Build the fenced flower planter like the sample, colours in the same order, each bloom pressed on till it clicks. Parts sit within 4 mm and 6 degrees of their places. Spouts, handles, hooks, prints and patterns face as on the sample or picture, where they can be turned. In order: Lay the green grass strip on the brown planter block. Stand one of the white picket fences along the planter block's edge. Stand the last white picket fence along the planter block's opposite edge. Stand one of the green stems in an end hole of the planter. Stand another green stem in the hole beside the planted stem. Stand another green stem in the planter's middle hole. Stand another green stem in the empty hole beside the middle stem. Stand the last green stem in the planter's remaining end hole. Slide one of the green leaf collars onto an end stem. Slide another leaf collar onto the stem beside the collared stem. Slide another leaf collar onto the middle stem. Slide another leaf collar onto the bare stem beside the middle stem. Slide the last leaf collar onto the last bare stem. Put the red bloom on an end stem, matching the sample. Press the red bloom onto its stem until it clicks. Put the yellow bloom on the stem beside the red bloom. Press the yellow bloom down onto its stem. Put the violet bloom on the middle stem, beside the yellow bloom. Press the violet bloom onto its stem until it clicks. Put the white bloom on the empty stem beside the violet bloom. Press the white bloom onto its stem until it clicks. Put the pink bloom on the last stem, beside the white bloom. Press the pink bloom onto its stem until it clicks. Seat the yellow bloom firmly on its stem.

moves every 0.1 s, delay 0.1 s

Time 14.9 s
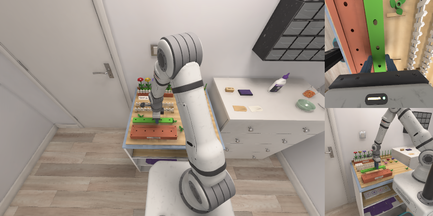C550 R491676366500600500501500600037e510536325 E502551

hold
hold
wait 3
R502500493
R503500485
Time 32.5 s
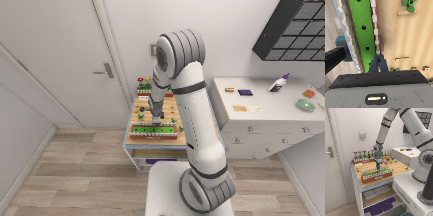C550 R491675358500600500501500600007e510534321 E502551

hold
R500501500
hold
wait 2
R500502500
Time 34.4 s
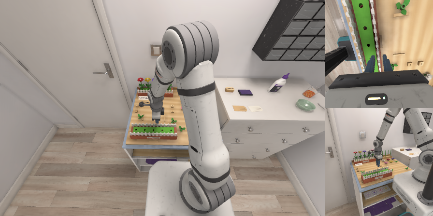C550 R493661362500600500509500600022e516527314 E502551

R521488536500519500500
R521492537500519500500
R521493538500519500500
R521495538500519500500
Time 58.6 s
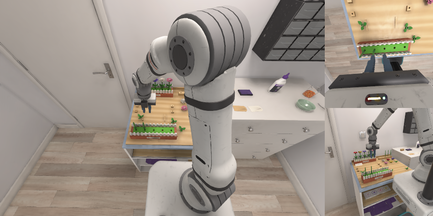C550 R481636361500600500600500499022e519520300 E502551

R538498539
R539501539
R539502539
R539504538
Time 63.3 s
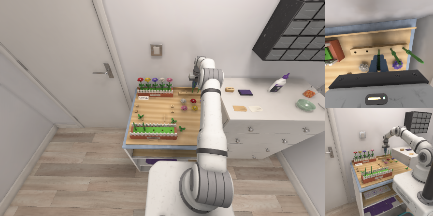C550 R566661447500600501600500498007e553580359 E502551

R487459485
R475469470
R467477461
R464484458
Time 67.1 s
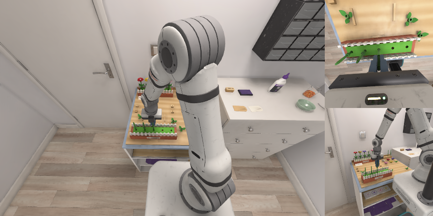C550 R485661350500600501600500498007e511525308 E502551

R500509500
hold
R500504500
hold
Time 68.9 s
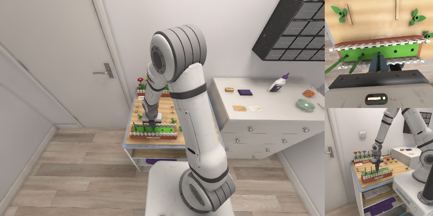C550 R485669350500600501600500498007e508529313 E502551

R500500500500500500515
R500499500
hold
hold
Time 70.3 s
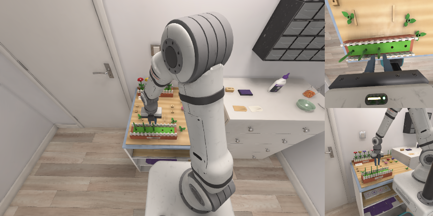C550 R486648350500600501600500498022e516520300 E502551

R519458519
R530471531
R537483539
R539491541
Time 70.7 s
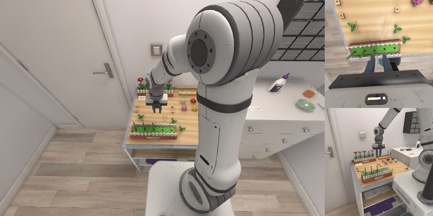C550 R496636361500600501600500498022e524517297 E502551

R540496541
R540500542
R541503542
R541504542
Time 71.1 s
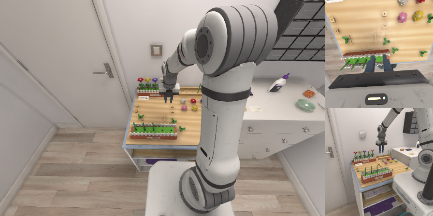C550 R513636379500600501600500498022e529521307 E502551

R540505541
R540507542
R540508542
R540508541
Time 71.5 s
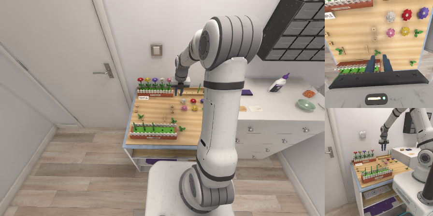C550 R530638397500600500600500498022e535528320 E502551

R540509540500500500500
R540510541
R539511541
R539511541
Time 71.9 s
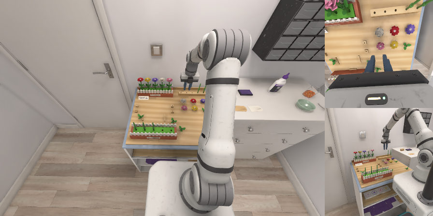C550 R547642414499600500600501498022e542538333 E502551

R539511540
R539512540
R539513540
R539513540
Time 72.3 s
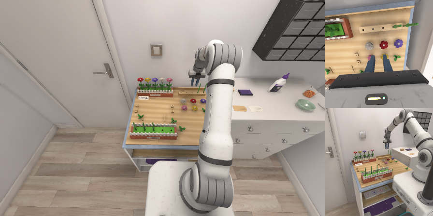C550 R563647431500600500600500498022e551554346 E502551

R537514538
R533514535
R525511526
R516508516
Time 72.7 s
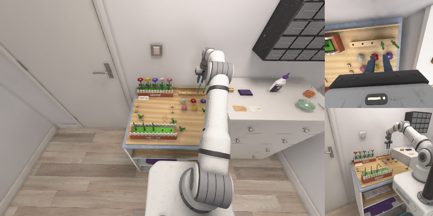C550 R578653446500600500600500498022e558576356 E502551

R507503507
hold
R500499501
hold
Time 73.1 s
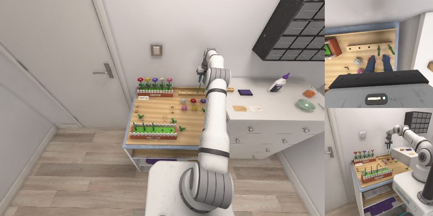C550 R579654447500600500600500498022e559580358 E502551

hold
hold
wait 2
R499508500500499500500
R499517500
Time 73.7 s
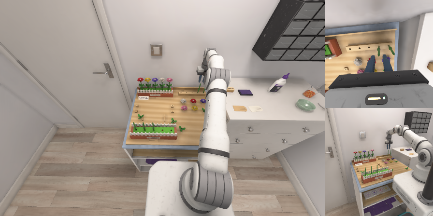C550 R579655448500600500600500499022e559581358 E502551

R500527499
R500532499
R500529499
R500521500
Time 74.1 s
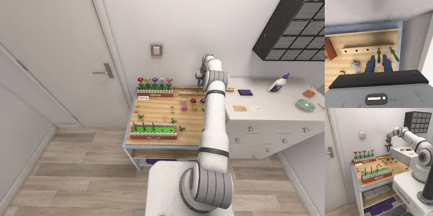C550 R579667447500600500600500499022e559585359 E502551

R500513499
R500507500500500500478
R500503500
R500502500
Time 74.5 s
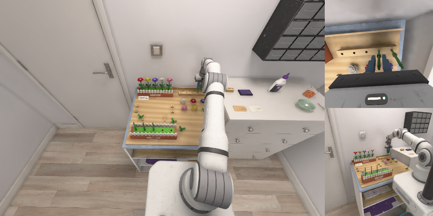C550 R579671447500600500600500499010e560588360 E502551

hold
hold
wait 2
R500493500
R500482500
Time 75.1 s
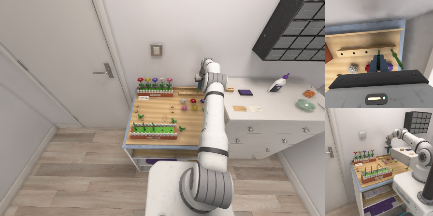C550 R579670447500600500600500499007e560587360 E502551

R500467500
R498457497
R488459485
R476468471
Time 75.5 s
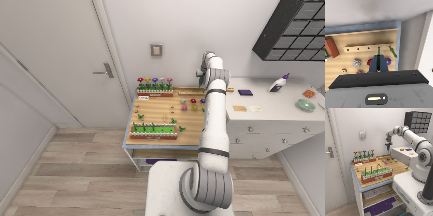C550 R577655445500600500600500499007e558576356 E502551

R467477461
R465484458
R465488458
R465490458
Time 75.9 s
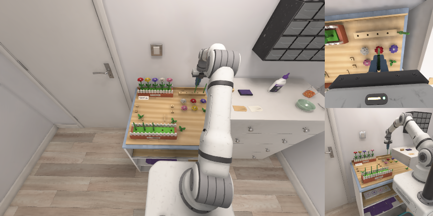C550 R563647428500600501600500499007e550551344 E502551

R464491457
R464493457
R465494457
R464494457
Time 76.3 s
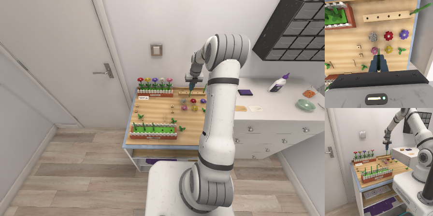C550 R548644410500600501600500499007e543537332 E502551

R464495457
R464496458
R465497458
R464497458
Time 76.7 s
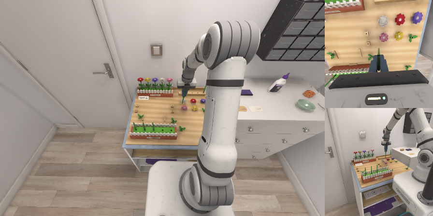C550 R533643392500600501600500499007e536527319 E502551

R464498457
R464499457
R464501457
R464502457
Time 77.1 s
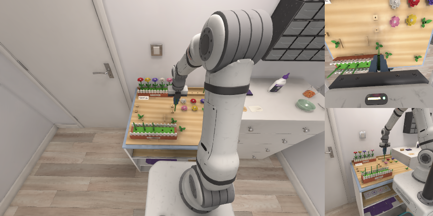C550 R516643372500600501600500499007e530521307 E502551

R465505458
R466509459500500500500
R469516464
R475522470
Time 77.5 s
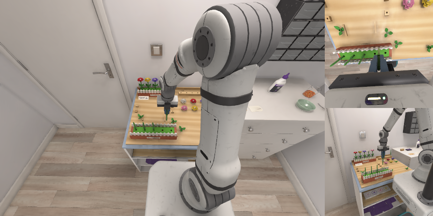C550 R503647357500600501600500499007e525518300 E502551

R486522483
R495518494
R499510500
R500504501
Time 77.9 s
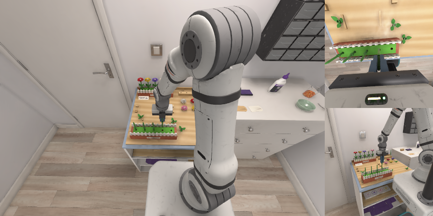C550 R500654352500600500600500499007e521520303 E502551

hold
hold
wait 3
R501503495
R501507490
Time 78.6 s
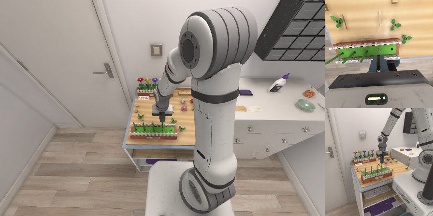C550 R500655352500600500600500499007e521520303 E502551

R500512491
R500514496
R500514499499500500500
R500512499
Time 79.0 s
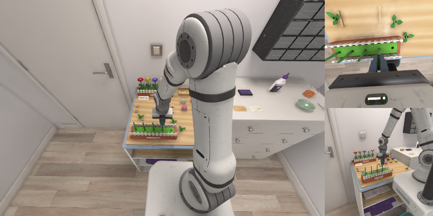C550 R500660349500600500600500499007e519522306 E502551

R500510500
R500509500
R500506500
R500504500
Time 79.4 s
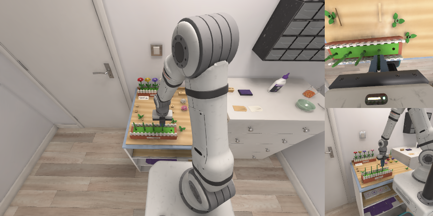C550 R500663350500600500600500499007e518524309 E502551

hold
hold
R500508500
R500513500
R500517500
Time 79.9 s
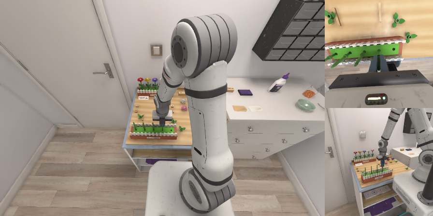C550 R500665350500600500600500499007e517525311 E502551

R500517500
R500516500
R500515500
R500514500
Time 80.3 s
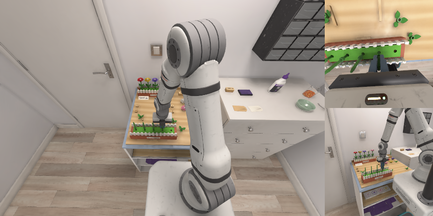C550 R500669350500600500600500499008e516527315 E502551

hold
hold
hold
R500504499
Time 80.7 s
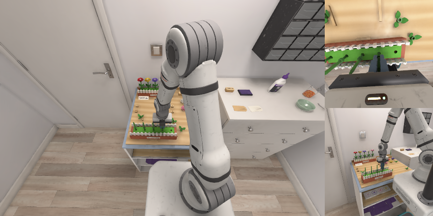C550 R500670350500600500600500499007e515527315 E502551

R500500499500500500515
R500499499
hold
hold
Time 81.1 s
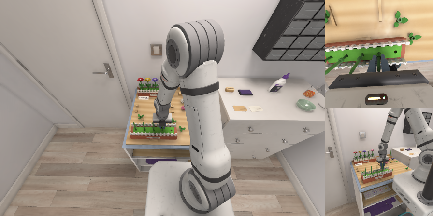C550 R500670350500600500600500499022e516527314 E502551

hold
hold
R500491500
R500481500
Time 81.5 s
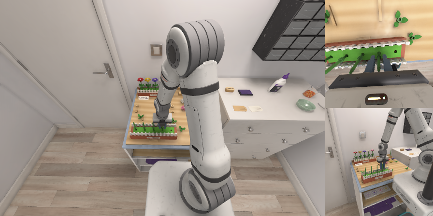C550 R500669349500600500600500499022e516526313 E502551

R500466500
R501456500
R503449503
R508450509
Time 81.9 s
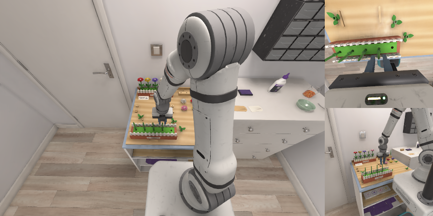C550 R501649351500600501600500499022e523518300 E502551

R520462521
R531477533
R537488540
R539493542
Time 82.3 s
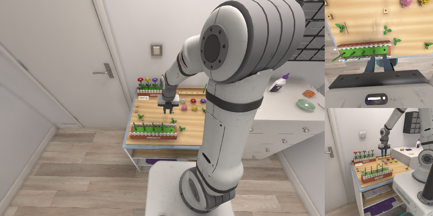C550 R511640362500600500600500499022e529517297 E502551

R539497541
R539499541
R539501542
R539502542
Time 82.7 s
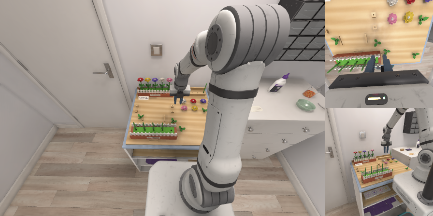C550 R528638380500600500600500499022e535521308 E502551

R539503541
R539504541
R539505541
R539505541
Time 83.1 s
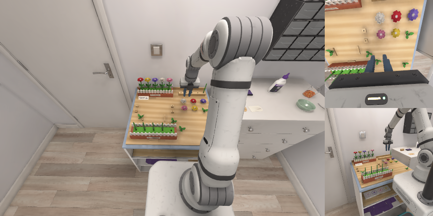C550 R546640399500600500600500499022e541528321 E502551

R539505541
R538506541
R538507541
R539508540
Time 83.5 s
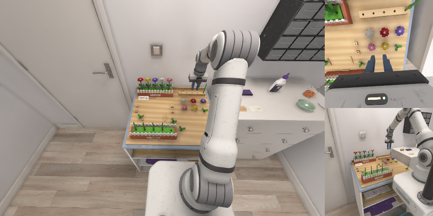C550 R563643417500600500600500499022e549540334 E502551

R539509540
R538509540
R538510541
R537512540
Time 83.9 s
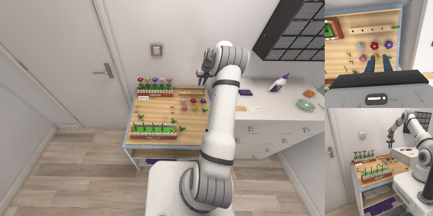C550 R577646432500600500600500499022e557557347 E502551

R535513538
R532514534
R523513525
R514511515
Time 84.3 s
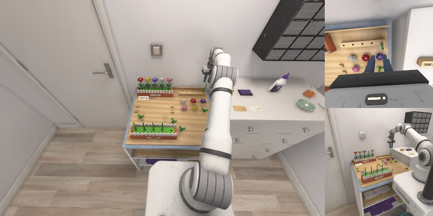C550 R590653446500600500600500499022e564582357 E502551

R506505507
hold
hold
hold
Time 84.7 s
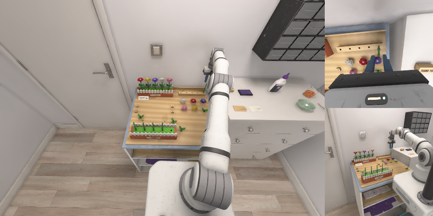C550 R591653447500600500600500499022e566587358 E502551

hold
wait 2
R500508499
R500518499
R500528499
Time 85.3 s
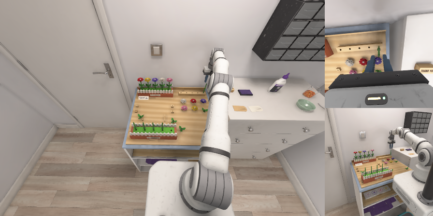C550 R591656447500600500600500499022e566588359 E502551

R500531500
R500528500
R500521500
R500513499
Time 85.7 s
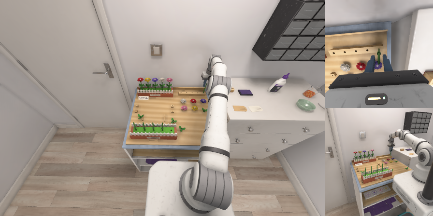C550 R591668447500600500600500499022e566593359 E502551

R500507500500500500478
R500503500
R500502500
hold
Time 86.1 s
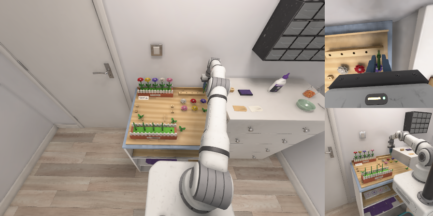C550 R591671447500600500600500499008e566594360 E502551

hold
hold
hold
R500492500
R500482500
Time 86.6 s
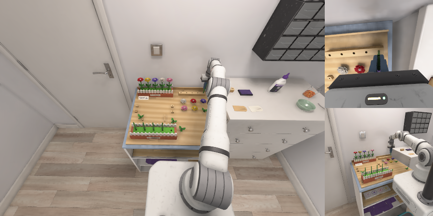C550 R591670447500600500600500499007e566593359 E502551

R500467500
R498457497
R490456488
R480462476
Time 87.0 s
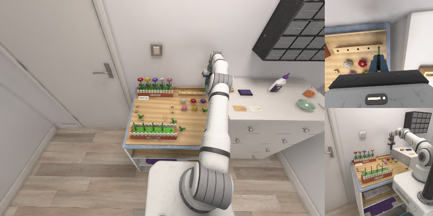C550 R590654445500600500600500499007e564581357 E502551

R472470466
R468478460
R466485457
R465488456
